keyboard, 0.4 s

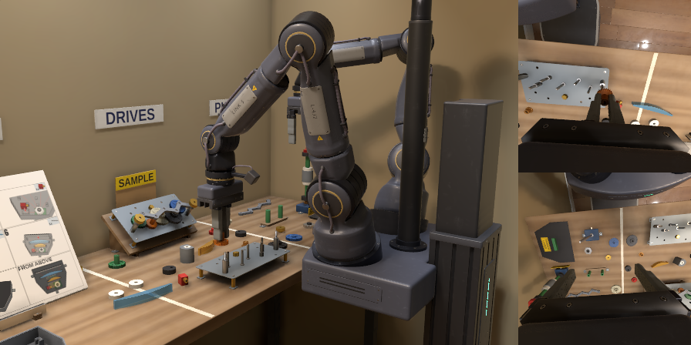R 132 223 1626, 0 100 0, -60 0 -80, 110. L -87 396 1243, 0 100 -1, -60 0 -80, 13. Camera 524, 0 20 98, 100 0 0

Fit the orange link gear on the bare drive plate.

L> d40 f17 w45 x13
